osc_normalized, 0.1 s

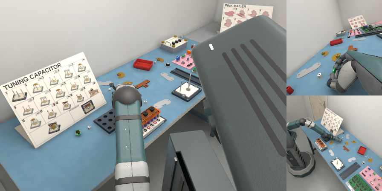R 44 -802 17, 52 -66 -54, -79 -62 0, 6, tips 18 30 107, 19 61 108, 6 43 69. Base. Camera 103 270 797, -16 -78 -60, -98 18 3

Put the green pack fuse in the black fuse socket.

[-0.013, 0.008, 0.032, 0.000, 0.000, -0.008, 0.94, 0.000, 0.000, 0.000, 0.000, 0.000, 0.000, 0.000, 0.000, 0.000, 0.000, 0.000, 0.000]
